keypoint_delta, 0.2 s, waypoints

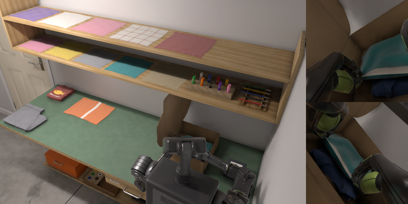R 310 1315 1240, 14 96 23, 12 -25 96, 0, tips 17 48 121, 22 57 124, 4 57 124, -13 54 121, -28 56 109. L 178 1309 1315, 6 96 29, -11 29 -95, 0, tips 15 -43 122, 22 -56 126, 3 -54 125, -12 -50 122, -27 -52 110. Base. Camera 1384, 0 58 82, 100 0 0

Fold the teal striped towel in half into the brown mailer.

R502501503492503484492505485t500508496i499492497m500498499r500500500 L502502503492503485492505486t502486494i498512495m501503499r500500500l500500500 B500500500
